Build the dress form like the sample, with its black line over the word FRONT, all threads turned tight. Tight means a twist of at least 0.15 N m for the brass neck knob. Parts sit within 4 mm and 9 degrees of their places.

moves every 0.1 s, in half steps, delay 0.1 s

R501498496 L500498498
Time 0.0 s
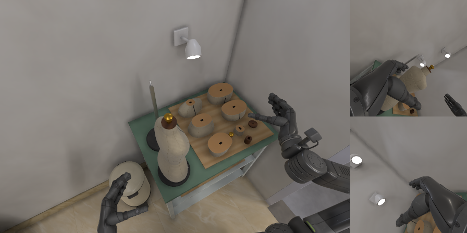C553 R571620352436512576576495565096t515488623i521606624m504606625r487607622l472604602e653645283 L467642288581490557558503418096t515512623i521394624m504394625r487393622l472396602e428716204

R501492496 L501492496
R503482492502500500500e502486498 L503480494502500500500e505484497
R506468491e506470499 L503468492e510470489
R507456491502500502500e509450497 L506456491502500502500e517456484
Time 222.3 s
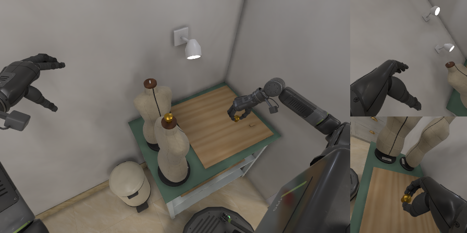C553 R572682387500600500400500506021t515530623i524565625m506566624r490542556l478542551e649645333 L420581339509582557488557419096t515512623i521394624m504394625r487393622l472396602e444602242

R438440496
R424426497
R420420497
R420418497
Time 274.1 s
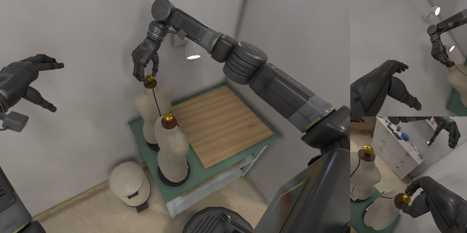C553 R472614386496600498428496430031t515524624i523570626m506570625r490540566l479539559e549582361 L420581339509582557488558419096t515512623i521394624m504394625r487393622l472396602e443602241

Rt500505500i500495500m500496501
R504500496500504500500
R504500496500506500500t500502500i500498500m500498500
R504500498500508500500t501504499i500498499m500499499r500501499
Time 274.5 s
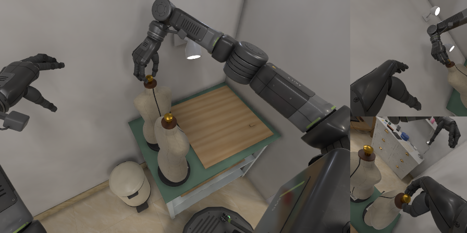C553 R473614386496600498427496431025t515527624i524567626m506567626r490540566l479539559e550583362 L420581339509582557488557419096t515512623i521394624m504394625r487393622l472396602e443602241

R504498498500518500500t501508498i500496499m500498498r500500497l500500497e529504522
R504498498502538500500t501505499i500497499m500499499
R506498498502552502500t501506498m500499499r500500497
R506498498500560502500t501507498i499496499m500498499r500500497l501501498
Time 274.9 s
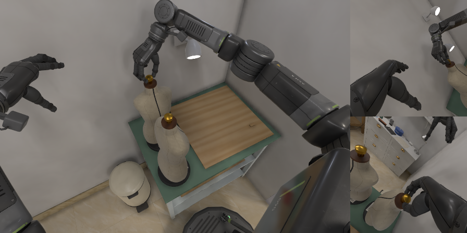C553 R473614386497600499418497443023t515528624i524566625m506566624r490540564l479539557e558585367 L420580339509582557488558419096t515512623i521394624m504394625r487393622l472396602e443602241

R504498498498572502500t501509498i499495499m500497499r500500497l501501498
R504498498500584500500t502510497i498492498m500495498r500500497l501501498
R504496498500592500500t502512497m500494498r500500497l500500498e543476513
R502498498500592500500i498491497l500500498
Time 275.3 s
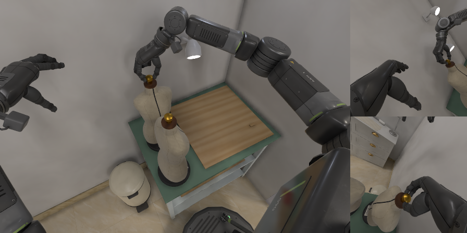C553 R473614386496600502401496489021t515530623i524567625m506566624r490540560l479540555e572586373 L420581339509582557488557419096t515512623i521394624m504394625r487393622l472396602e443602241

R502498498500594502500t502514496i499490497m499493498r500501498l500500498
R504498498500602502500l500501498
R504496498500606500500m500494498r499501498
R502496498500606500500m500495498r499501499
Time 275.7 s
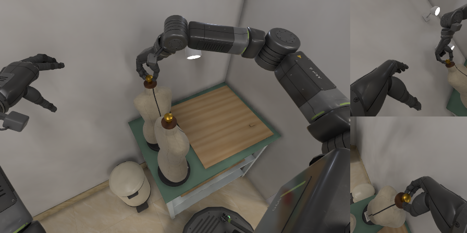C553 R473614386498600504416496555020t515530624i524566625m506565624r491541558l479541552e574580373 L420581339509582557488557419096t515512623i521394624m504394625r487393622l472396602e443602241

R502496500500608500500
R502496500500606502500t501513496m500496498r500502499l500501499e411484450
R504496500500606500500t501512496i498492498m500497499
R504496500502604500500
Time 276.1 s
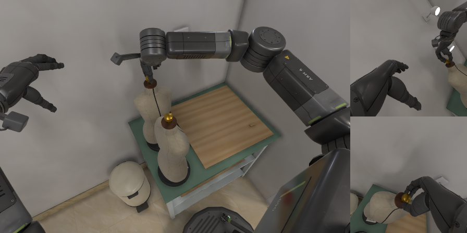C553 R473614385501600504477496597020t515530624i525566625m506564624r490542557l478542551e558575366 L420581339509582557488558419096t515512623i521394624m504394625r487393622l472396602e443602241

R504496500502590500500i498493498
R506496498500554500500
hold
R508496501500502500500t503515496i498491498m500495499
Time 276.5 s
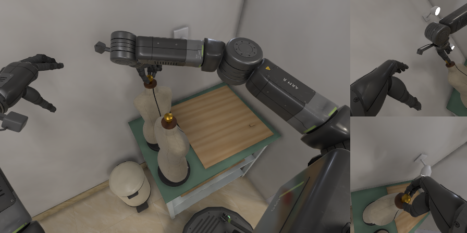C553 R473614385503600503537496593021t514529623i524565625m506564624r490543556l478542551e542576353 L419581339509582557488558419096t515512623i521394624m504394625r487393622l472396602e443602241

hold
Rt502510498i499494499m500497499
R506498500500496500500t500503499i500499499m500500499
R506498500500480500500t499500500i500501500m500502500
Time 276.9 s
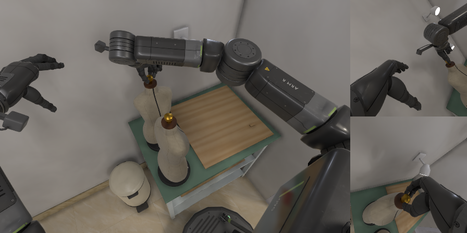C553 R473614385503600503538496592021t515529624i524565625m506563624r490543556l478542551e541576353 L420581339509582557488558419096t515512623i521394624m504394625r487393622l472396602e443602241

R506498500500446500500t499499500i500502500m500503500e551488541
R506498502500412500500t499499500i500502500m500503500
R506498502498394500500t499499500i500502500
R504500500498390500500t500500499
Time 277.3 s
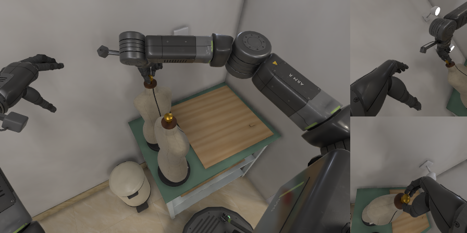C553 R473614386502600505506495600025t514526624i524567625m506566624r490543556l478542551e551574361 L420581339509582557488558419096t515512623i521394624m504394625r487393622l472396602e443602241

R502500498498390500500t500500499
R502500496498390500500e582520539
R502498496500390502500t500499501m500501501r500498502l500499501
R502498496500394502500t500498501i500501500m500502501r500499504l501498505
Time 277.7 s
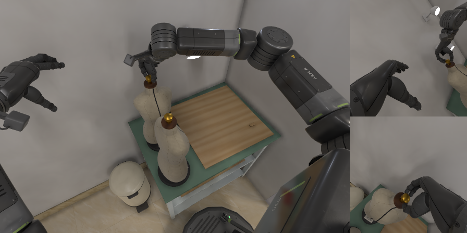C553 R474614386500600504435497576027t514526623i524568625m506567624r490543556l478542551e569578371 L420581339509582557488557419096t515512623i521394624m504394625r487393622l472396602e443602241

R502496498500398502500
R500496498500404504500r500500502
R500496498500430504500r500500502
R500498498500468502500
